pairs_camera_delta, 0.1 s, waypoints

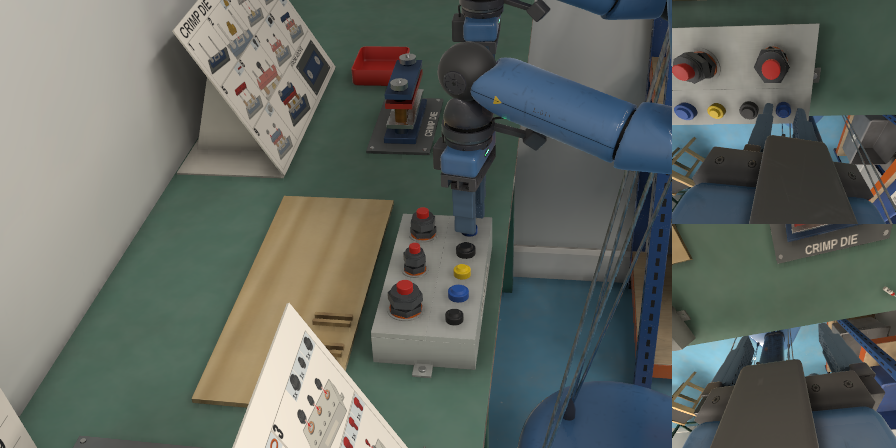R 235 -224 1609, 8 83 55, 21 -56 80, 94. L 187 -11 1409, 9 83 55, 40 -54 74, 31. Base. Camera 857, -8 -83 -55

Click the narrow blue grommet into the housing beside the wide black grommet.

R: position x=+0 y=+0 z=+1 | L: position x=-10 y=-24 z=-13 rotation rx=-0.1 ry=+0.4 rz=+0.6 | base forward=+0 left=+0 turn_left=+0.0
